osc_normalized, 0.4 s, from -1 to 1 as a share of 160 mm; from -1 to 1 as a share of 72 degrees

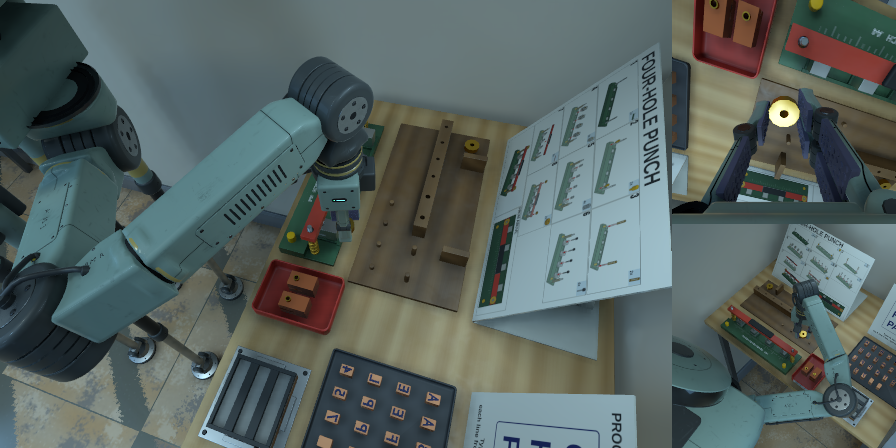R 644 -47 139, 1 -1 -100, -18 98 -1, 28. Base. Camera 729 -376 687, -15 50 -85, 98 18 -7

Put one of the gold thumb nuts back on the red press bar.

[-0.347, 0.040, -0.055, 0.005, -0.002, 0.211, 0.85, 0.000, 0.000, 0.000]
